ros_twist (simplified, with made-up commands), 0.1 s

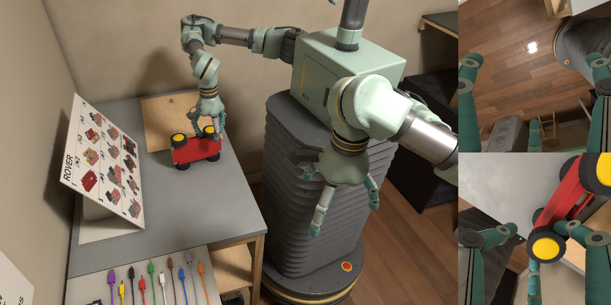R 386 -161 129, 1 7 -100, -5 -100 -7, 59, tips 0 -35 146, 34 19 147, -33 19 147. L 332 369 313, 0 0 -100, 0 -100 0, 142, tips 0 82 147, 71 -41 147, -71 -41 147. Base. Camera 681 668 825, -29 -68 -67, -91 41 -2

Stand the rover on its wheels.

right_twist: {linear: {x: 0.002, y: 0.097, z: -0.007}, angular: {x: -0.35, y: 0.05, z: 0.00}}
right_gripper: {position: 0.045}
right_thumb: {thumb_x: 0.000, thumb_y: 0.000, thumb_z: 0.000}
right_index: {index_x: 0.000, index_y: 0.000, index_z: 0.000}
right_middle: {middle_x: 0.000, middle_y: 0.000, middle_z: 0.000}
left_twist: {linear: {x: 0.000, y: 0.000, z: 0.000}, angular: {x: 0.00, y: 0.00, z: 0.00}}
left_gripper: {position: 0.142}
left_thumb: {thumb_x: 0.000, thumb_y: 0.000, thumb_z: 0.000}
left_index: {index_x: 0.000, index_y: 0.000, index_z: 0.000}
left_middle: {middle_x: 0.000, middle_y: 0.000, middle_z: 0.000}
cmd_vel: {linear: {x: 0.000, y: 0.000}, angular: {z: 0.00}}
